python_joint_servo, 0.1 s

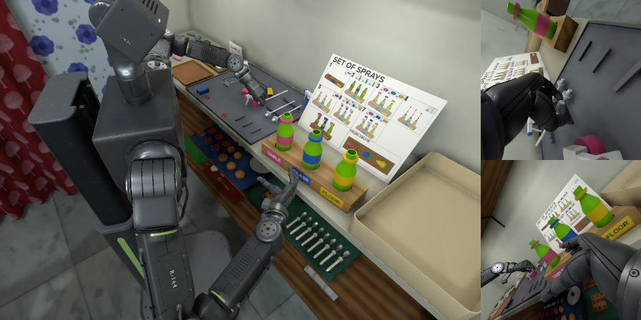R joints -8 48 -21 127 119 -22 11, 375 -71 937, -14 99 0, 99 14 0, 81, tips 13 -10 103, 18 89 104, 3 90 105, -11 90 102, -24 88 86. L joints 71 92 -89 111 106 -35 -67, 450 382 878, 34 15 -93, -41 91 0, 3, tips 15 -27 90, 15 -47 92, 5 -37 53, -8 -34 48, -18 -34 43. Torso joints 681. Base. Camera 181 -604 1569, 12 69 -71, 98 -21 -4
right.servo_j([-0.146, 0.840, -0.368, 2.209, 2.083, -0.381, 0.193])
right.gripper.move(0.081)
right.move_thumb(0.013, -0.010, 0.103)
right.move_index(0.018, 0.089, 0.104)
right.move_middle(0.003, 0.090, 0.105)
right.move_ring(-0.011, 0.090, 0.102)
right.move_little(-0.024, 0.088, 0.086)
left.servo_j([1.246, 1.601, -1.559, 1.945, 1.855, -0.602, -1.171])
left.gripper.move(0.003)
left.move_thumb(0.015, -0.027, 0.090)
left.move_index(0.015, -0.047, 0.092)
left.move_middle(0.005, -0.037, 0.053)
left.move_ring(-0.008, -0.034, 0.048)
left.move_little(-0.018, -0.034, 0.043)
torso.move(0.681)
base.move(0.000, 0.000, 0.000)

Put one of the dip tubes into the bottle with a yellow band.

left.servo_j([1.278, 1.607, -1.508, 2.020, 1.883, -0.669, -1.035])
left.gripper.move(0.000)
left.move_thumb(0.015, -0.032, 0.088)
left.move_index(0.017, -0.043, 0.089)
left.move_middle(0.005, -0.038, 0.053)
left.move_ring(-0.009, -0.035, 0.047)
left.move_little(-0.018, -0.035, 0.043)
